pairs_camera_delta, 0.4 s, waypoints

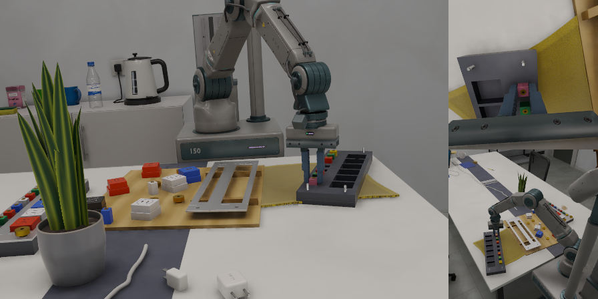R 205 63 1072, 7 97 22, -92 -2 38, 19. Base. Camera 355, -7 -97 -22

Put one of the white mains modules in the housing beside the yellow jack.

position x=+0 y=-3 z=-1 rotation rx=+0.0 ry=-0.1 rz=-0.3 grip=+8 | base forward=+0 left=+0 turn_left=+0.0
